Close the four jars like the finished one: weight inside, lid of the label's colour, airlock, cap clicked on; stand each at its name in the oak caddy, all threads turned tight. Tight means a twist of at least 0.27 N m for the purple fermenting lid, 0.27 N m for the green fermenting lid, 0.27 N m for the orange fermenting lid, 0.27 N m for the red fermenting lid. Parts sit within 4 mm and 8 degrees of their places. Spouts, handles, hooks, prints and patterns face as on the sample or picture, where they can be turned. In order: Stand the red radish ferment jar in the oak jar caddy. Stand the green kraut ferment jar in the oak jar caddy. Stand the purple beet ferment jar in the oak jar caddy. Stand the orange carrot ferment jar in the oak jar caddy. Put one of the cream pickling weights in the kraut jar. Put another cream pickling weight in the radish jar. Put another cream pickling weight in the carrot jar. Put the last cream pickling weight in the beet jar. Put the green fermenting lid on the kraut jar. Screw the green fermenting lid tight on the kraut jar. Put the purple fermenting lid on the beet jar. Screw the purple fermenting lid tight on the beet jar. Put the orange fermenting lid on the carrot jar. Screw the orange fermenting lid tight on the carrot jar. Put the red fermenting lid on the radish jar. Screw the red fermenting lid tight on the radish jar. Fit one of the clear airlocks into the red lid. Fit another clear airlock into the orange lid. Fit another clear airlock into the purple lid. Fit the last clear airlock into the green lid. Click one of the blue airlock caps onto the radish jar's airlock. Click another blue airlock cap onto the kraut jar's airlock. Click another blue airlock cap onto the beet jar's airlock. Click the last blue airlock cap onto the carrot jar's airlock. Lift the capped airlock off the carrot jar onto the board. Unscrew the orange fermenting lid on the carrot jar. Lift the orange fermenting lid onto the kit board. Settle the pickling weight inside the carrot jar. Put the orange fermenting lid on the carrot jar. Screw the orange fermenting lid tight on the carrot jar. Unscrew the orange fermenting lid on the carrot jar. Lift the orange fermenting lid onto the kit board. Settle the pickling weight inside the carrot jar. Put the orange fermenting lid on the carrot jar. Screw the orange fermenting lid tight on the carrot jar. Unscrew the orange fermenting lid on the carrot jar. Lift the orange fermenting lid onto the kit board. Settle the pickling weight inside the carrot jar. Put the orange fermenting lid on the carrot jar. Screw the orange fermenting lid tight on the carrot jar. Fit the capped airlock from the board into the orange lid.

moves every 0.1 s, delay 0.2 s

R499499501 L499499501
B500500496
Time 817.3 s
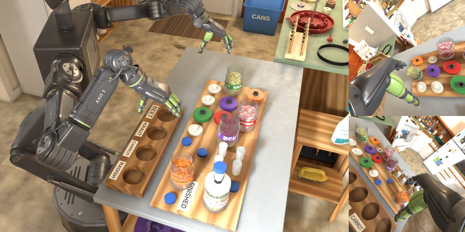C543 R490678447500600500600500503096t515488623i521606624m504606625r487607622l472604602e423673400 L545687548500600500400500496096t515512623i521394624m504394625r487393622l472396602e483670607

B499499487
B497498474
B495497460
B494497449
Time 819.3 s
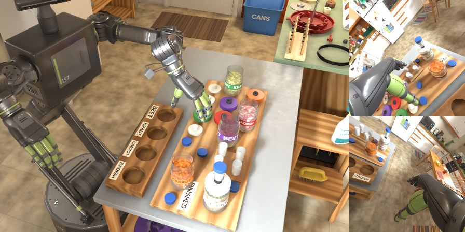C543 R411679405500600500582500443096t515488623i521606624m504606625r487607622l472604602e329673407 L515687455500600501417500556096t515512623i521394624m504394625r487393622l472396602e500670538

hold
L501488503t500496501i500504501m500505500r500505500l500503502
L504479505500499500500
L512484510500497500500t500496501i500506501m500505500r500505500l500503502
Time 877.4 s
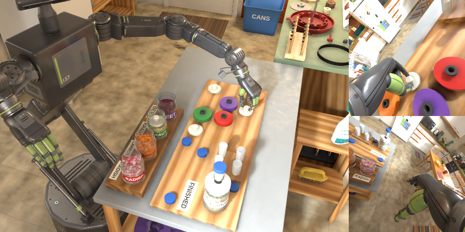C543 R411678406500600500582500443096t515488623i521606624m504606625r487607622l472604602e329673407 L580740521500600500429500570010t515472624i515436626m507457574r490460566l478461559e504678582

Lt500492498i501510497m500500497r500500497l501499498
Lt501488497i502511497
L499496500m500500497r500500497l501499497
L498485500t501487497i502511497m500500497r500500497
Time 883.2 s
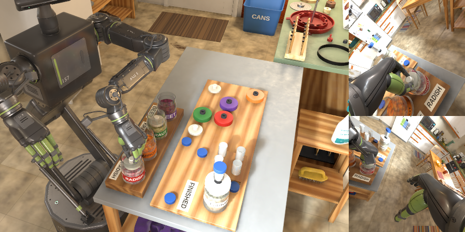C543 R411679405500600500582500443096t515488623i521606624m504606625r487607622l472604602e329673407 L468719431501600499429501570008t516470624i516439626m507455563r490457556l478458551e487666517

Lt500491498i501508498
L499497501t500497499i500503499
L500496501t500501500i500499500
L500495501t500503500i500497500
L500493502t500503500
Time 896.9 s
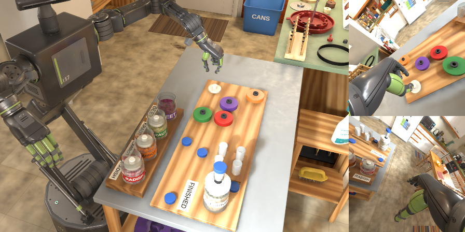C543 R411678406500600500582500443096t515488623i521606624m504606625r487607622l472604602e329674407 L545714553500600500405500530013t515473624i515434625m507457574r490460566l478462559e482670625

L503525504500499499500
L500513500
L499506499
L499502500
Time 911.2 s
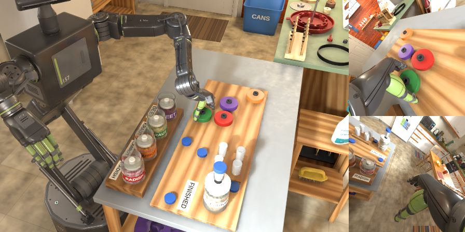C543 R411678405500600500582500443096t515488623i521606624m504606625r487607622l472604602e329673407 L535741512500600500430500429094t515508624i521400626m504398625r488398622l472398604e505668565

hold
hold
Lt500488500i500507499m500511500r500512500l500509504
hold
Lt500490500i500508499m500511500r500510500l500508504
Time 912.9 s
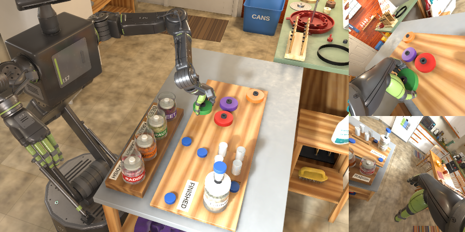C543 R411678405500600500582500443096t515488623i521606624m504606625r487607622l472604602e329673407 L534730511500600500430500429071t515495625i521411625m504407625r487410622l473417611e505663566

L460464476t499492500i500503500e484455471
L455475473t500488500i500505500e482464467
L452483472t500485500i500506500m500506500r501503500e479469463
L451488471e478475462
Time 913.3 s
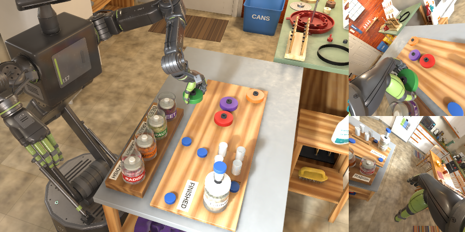C543 R411678405500600500582500443096t515488623i521606624m504606625r487607622l472604602e329673407 L521710503501600499430500429072t514496624i521411625m504407625r487410622l473417611e500644559

L450490471t500486500e475478461
L456492474t500487500i499505500e477485465
L464494479500500501500t501488500e482493472
L475499486i499504500m501505500
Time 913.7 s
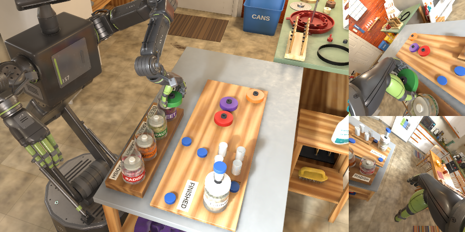C543 R411679405500600500582500443096t515488623i521606624m504606625r487607622l472604602e329673407 L497704488501600500430500429072t514496624i521411625m504408625r488410622l473417611e488631539

L485506492r500502500
L492509496t499489500
L497507499m500505500
L499504501
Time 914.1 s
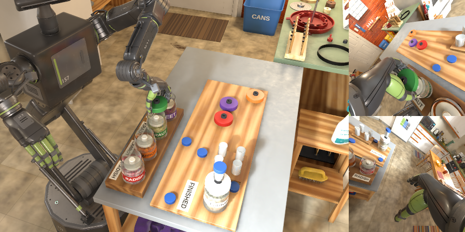C543 R411679405500600500582500443096t515488623i521606624m504606625r487607622l472604602e329673407 L488705482500600500430500428072t515496624i521411625m504408625r488411622l473416611e485631534

hold
L500499502
hold
hold
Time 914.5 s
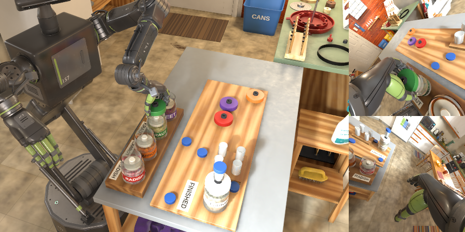C543 R411679405500600500582500443096t515488623i521606624m504606625r487607622l472604602e329673407 L487707482500600500430500428072t515496624i521411625m504408625r487411622l473416611e485632532

hold
L500508500501500500500
L501517500
L501518500
L500514501500500501500
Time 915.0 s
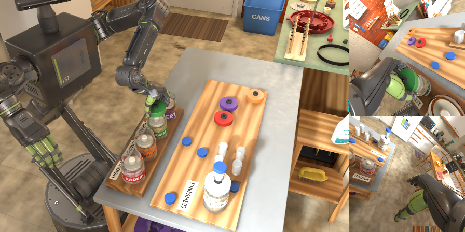C543 R411678405500600500582500443096t515488623i521606624m504606625r487607622l472604602e329673407 L488709482500600501430500429072t515496624i521411625m504408625r487411622l473416611e486633532

L499511501
L500509502
L500505502
hold
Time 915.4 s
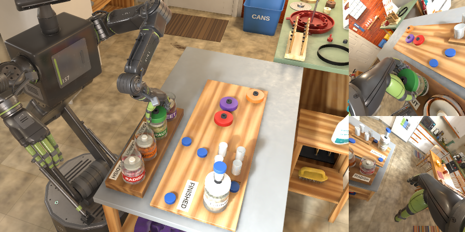C543 R411679405500600500582500443096t515488623i521606624m504606625r487607622l472604602e329673407 L488716481499600501430500429072t515496624i521411625m504408625r487411622l473416611e487637530

hold
L499501501500510500500t499490500m500504500
L498501501500522500500e500493506
L497501501500535500500i500503500
L496501500500544500500t498490500
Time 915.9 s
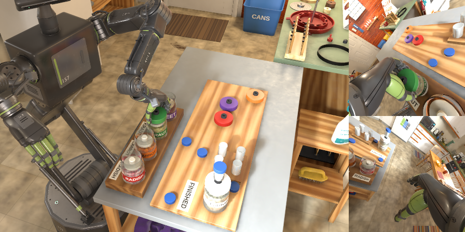C543 R411679405500600500582500443096t515488623i521606624m504606625r487607622l472604602e329673407 L488716481499600501426500432072t515496624i520411625m504408625r487411621l473416611e487637530

L495501501500549500500e516502529
L495501502500550500500t498491500
L495501503500550500500
L495501503500550500500t497492500m501503500l500497499
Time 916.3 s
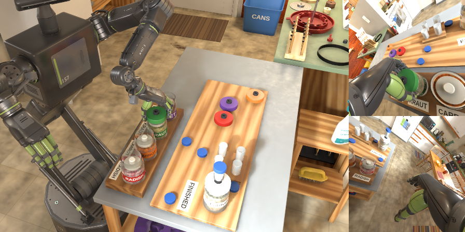C543 R411679405500600500582500443096t515488623i521606624m504606625r487607622l472604602e329673407 L486716481500600501401500485072t516497624i521411625m504408625r487411621l473415611e490635538

L495501504500550500500i500502500e513505545
L496501505500549500500e510505546
L496501506500550500500e508508547
L497501507500549500500i500502501e505509542
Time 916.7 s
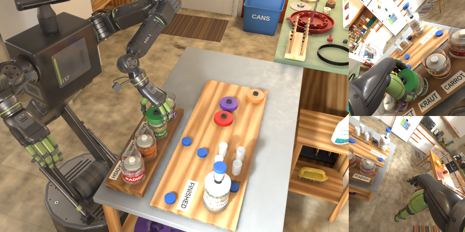C543 R411679405500600500582500443096t515488623i521606624m504606625r487607622l472604602e329673407 L484717481501600501416500555073t515497624i521411625m504408625r487411621l473415610e497637556

L498501507500542501500e502506531
L499501506500535501500t499493501r501502500e500502520
L500501505500532500500t499491500i499505500m500506500e500503514
L500501504500530500500t500486500i499508500m500507500r501503500e506517513
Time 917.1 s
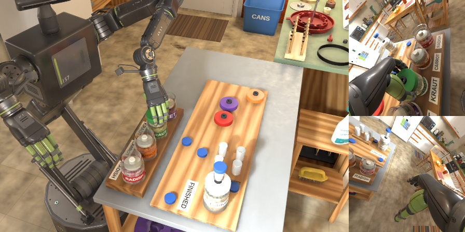C543 R411678405500600500582500443096t515488623i521606624m504606625r487607622l472604602e329673407 L483717483501600501470500595073t515496624i521410625m504407625r487410621l473415610e499639573

L500500504499530501500t500479499i499511500m500508500r501504500e511533513
Re501501500 L501500505499530501500t500480499i500509500e512542511
L501501505500532500500t500482499i500507500m500506500e509536502
L501500505500535500500t500485500i500506500
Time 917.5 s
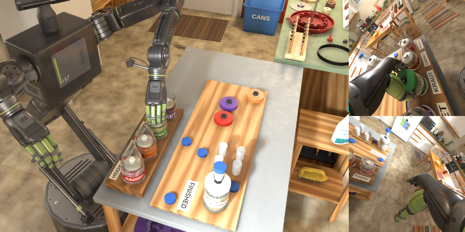C543 R411678405500600500582500443096t515488623i521606624m504606625r487607622l472604602e329673407 L483717484501600499519500598071t515496624i520411625m504408625r488410621l473415610e502650579

L502500505500539500500t499488500i499505500m500505500r500503500
L503501505500543500500t499490500i499504500
L503500504500547500500t499491500e504517467
L504500504500549500500m501505500e502511459
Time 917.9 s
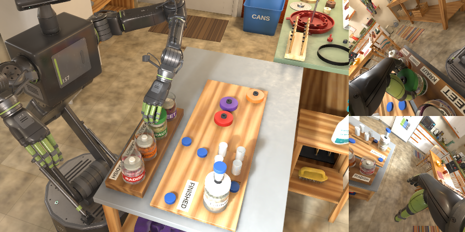C543 R411678405500600500582500443096t515488623i521606624m504606625r487607622l472604602e330674407 L484717485501600499560500580072t515496624i521411625m504407625r488410621l473415610e504659577

Re497498502 L504500503501550500500e498505456
L504500502501549500500e496505453
Re502502499 L504500501500548500500l499498499e493503455
L504500501500540500500i500503500m500504500r501502500e492499463
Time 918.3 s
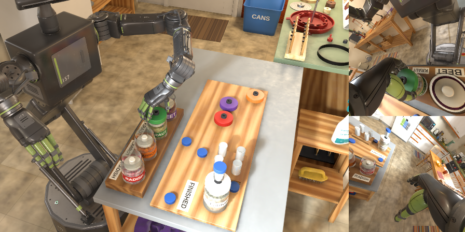C543 R411678405500600500582500443096t515488623i521606624m504606625r487607622l472604602e329673407 L486717486500600499598500521072t515496624i520411625m504407625r487411621l473415610e505664562

L503500501500529500500
L501500501500517499500t498491500
hold
Lt498492500m501503500
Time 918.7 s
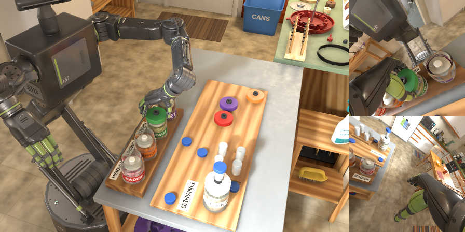C543 R411679405500600500582500443096t515488623i521606624m504606625r487607622l472604602e329674407 L487717486499600498592501461072t515497624i520411625m504408625r488411621l473416611e502665546

Li500502500
Lt499494500m500502500r500501500l500499500
Lt500497500i500501500m500501500
L500499501t500501500i500499500m500499500r500499500
Lt500503500i500497500m500497500r500497500l500497499
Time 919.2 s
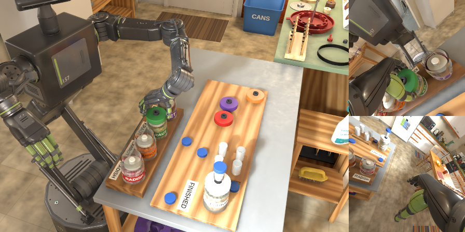C543 R411678405500600500582500443096t515488623i521606624m504606625r487607622l472604602e329674407 L487717486499600499591500459073t515497624i521411625m504408625r488411621l473416611e502665545

Lt500505500i500495500m500495500r500495500l500496499
Lt500507500i500493500m500494500r500493500l499491497
Lt500504500i500495500m500498500l499491497
Lt500501500l499492497
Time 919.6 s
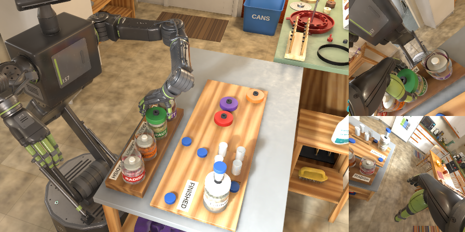C543 R411679405500600500582500443096t515488623i521606624m504606625r487607622l472604602e329674407 L487717486500600499591500459081t515502624i521407625m504404625r488407621l473414610e502665545

Ll499494498
hold
Ll500497499
L500496502
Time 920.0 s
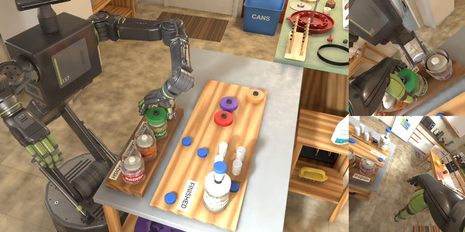C543 R411678405500600500582500443096t515488623i521606624m504606625r487607622l472604602e329674407 L487717486500600499591500459086t515504624i521403625m504403625r488403621l472404607e502665545

L500492502
L500486501500496500500
L499482501500490500500
L497485497501478500500
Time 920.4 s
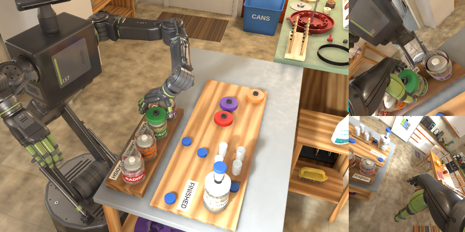C543 R411679405500600500582500443096t515488623i521606624m504606625r487607622l472604602e329674407 L487715486500600499591500459086t515504624i521403625m504403625r488403621l472403606e502664546

L496491493501469500500e503493517
L497496495500476500500e503496511
L498498499500490500500e501498507
hold
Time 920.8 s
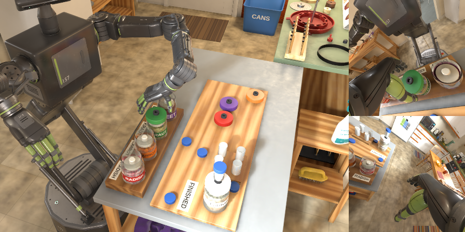C543 R411678405500600500582500443096t515488623i521606624m504606625r487607622l472604602e329673407 L486710484500600500600500492086t515504624i521403625m504403625r488403621l472403606e503661550

L500499501
hold
L500499502500499500500t500493500i500506500m500505500r500506500l500504502
L500500502500492501500t500485500i500513500m500512500r500513500l500511503
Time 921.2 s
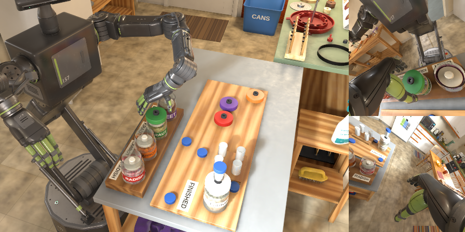C543 R411679405500600500582500443096t515488623i521606624m504606625r487607622l472604602e329673407 L486710483500600500600500496086t515504624i521403625m504403625r488403621l472403606e503661552

L500501502499483502500i500513500m500512500r500513500l500511502
L500501502499472501500t500493500i500506500m500505500r500506500l500505501
L500500502500463500500t500497500i500503500m500505500r500503500l500501499e504497534
Re500500500 L499499502500459500500t500493500i500504500m500502500
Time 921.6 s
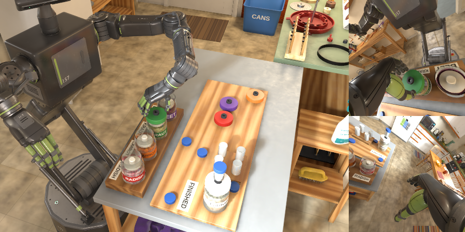C543 R411679405500600500582500443096t515488623i521606624m504606625r487607622l472604602e329673407 L486711483499600500598501520060t515490624i521416625m504414625r488416621l473415610e504662558

L499498502499458500500t500499500i500502500m500503500e499488537
L499499502499458500500
L499498501499457500500
L499499501499459501500e493478522
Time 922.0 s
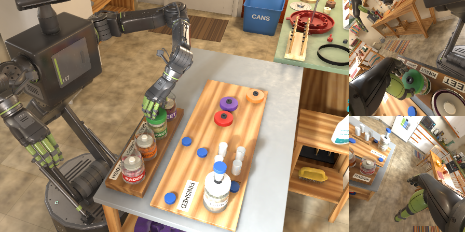C543 R411678405500600500582500443096t515488623i521606624m504606625r487607622l472604602e329673407 L486711484499600499574501568054t515487624i521419625m504417625r488417621l473415609e505659570

L500499501499461501500e490468514
L500499501500465500500
L499499501500467500500
L499499501500469500500
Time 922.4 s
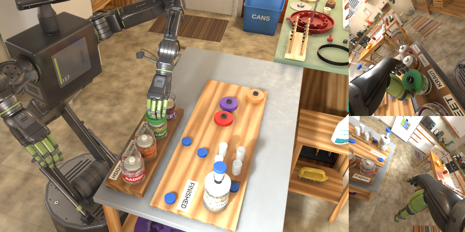C543 R411678405500600500582500443096t515488623i521606624m504606625r487607622l472604602e329673407 L486711484500600498523502597056t515489624i521418625m504417625r488417621l473415609e502649580

L499499501500468500500e498492494
L500499501500465500500e505510492
L501499500499466500500
L501498500499472500500
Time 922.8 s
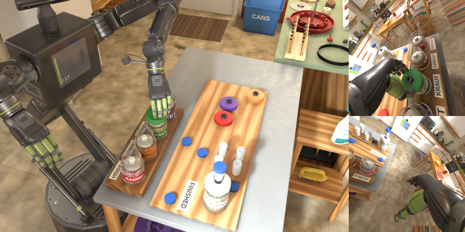C543 R411678405500600500582500443096t515488623i521606624m504606625r487607622l472604602e329673407 L486711484500600499477501597056t515489624i521418625m504417625r488417621l473415609e498640579

L500500500499481500500
L499506501500491500500
L499511502500497500500
L500513502
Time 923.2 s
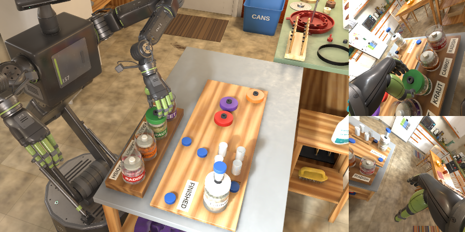C543 R411678405500600500582500443096t515488623i521606624m504606625r487607622l472604602e330674407 L486711483501600498444502583056t515489624i521418625m504417625r488417621l473415609e500641574

L500514502501508501500
L500515502502525501500t501499501i501498501
L500516503502536501500m500499501e501509516
L500517504502537501500
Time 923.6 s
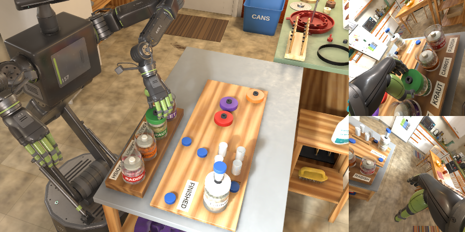C543 R410678406500600500582500443096t515488623i521606624m504606625r487607622l472604602e330674407 L486713483502600497451503587056t514490624i520419625m504418625r488417621l473415609e500643573

L501518503503534501500t502499501i501497501
L501518502503532501500e507522503
L501519502503532501500t502499501i502497501e511537502
L501519503502533501500t502498501e511544497
